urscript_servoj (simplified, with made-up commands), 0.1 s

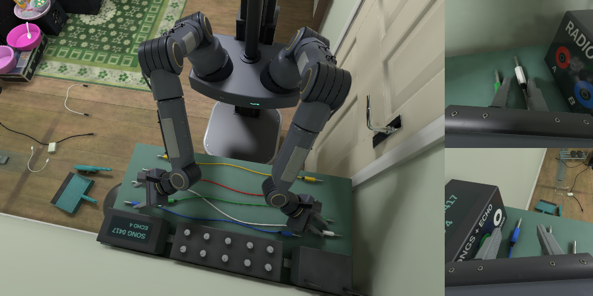R joints -16 62 -7 70 105 -71 121, 648 -242 66, 30 -75 -59, -93 -37 1, 59. L joints -8 60 -12 80 100 -63 131, 607 350 18, 22 78 -59, 96 -26 0, 28. Torso joints 487. Base. Camera 752 93 859, -38 -12 -92, -23 97 -4
right: servoj([-0.2849, 1.0869, -0.1197, 1.2162, 1.8289, -1.2344, 2.1087])
right: rq_move(118)
left: servoj([-0.1373, 1.0450, -0.2078, 1.3902, 1.7409, -1.0936, 2.2860])
left: rq_move(191)
set_torso([0.487])
set_base([0.000, 0.000, 0.0000])

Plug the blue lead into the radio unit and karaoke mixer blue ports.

left: servoj([-0.1564, 0.9991, -0.1992, 1.4276, 1.7541, -1.1122, 2.2737])
left: rq_move(184)
set_base([0.000, 0.000, 0.0001])
